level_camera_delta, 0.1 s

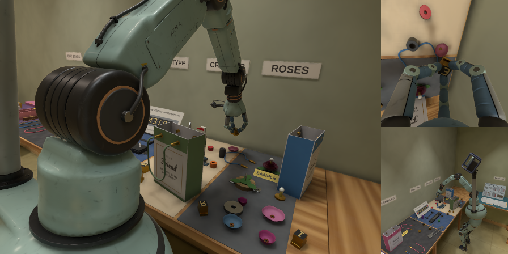R 214 272 857, 20 93 30, 77 -34 54, 20, tips 0 -15 145, 17 8 145, -17 8 146. Base. Camera 396, 2 31 95, 100 -5 0

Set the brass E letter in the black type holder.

R447499518504514509485t500508496i484494492m516493492
